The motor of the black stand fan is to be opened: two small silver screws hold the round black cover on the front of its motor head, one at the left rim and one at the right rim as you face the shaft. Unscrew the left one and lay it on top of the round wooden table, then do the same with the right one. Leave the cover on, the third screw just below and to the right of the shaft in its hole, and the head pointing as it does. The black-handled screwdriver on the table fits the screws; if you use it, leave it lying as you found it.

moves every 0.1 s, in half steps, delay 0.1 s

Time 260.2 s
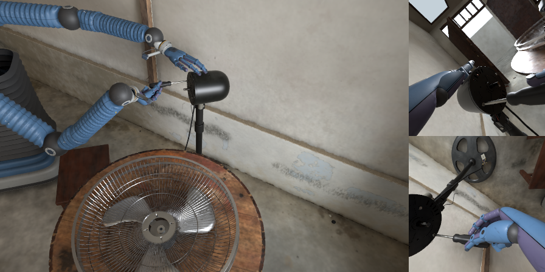C546 R462697507557499582485598512017t514527645i523556642m505561642r491536558e344754470 L491696522541585467430552548019t562380584i527350623m495343629r480355627e342667603

R506494504480500493500
hold
hold
hold
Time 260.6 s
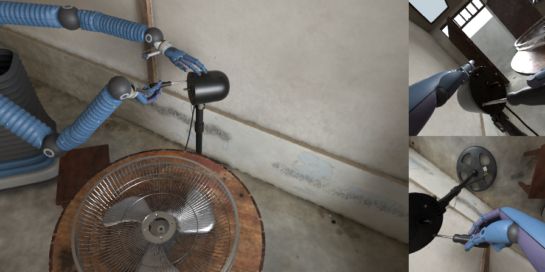C546 R462698507557506582488599501017t513527645i523556642m505561642r491536558e345752465 L491696522541585467429552548019t562380584i527350623m495343629r480355627e342667603

R504492509488502496500
R504490509475502493500
R505488507470500491500
R506494508469500489500
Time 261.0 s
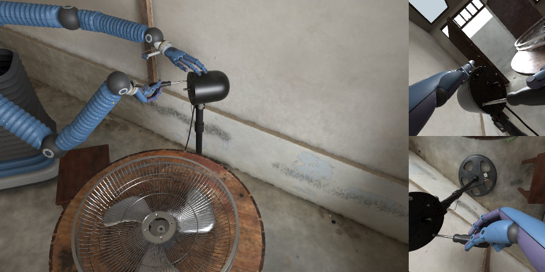C546 R462697508558513581491599490017t513527645i523556642m505561642r491536558e346750463 L491696522541585467430552548019t562380584i527350623m495343629r480355627e342667603

R506494508469500489500
R504494509472500490500
R505492507482500494500
hold
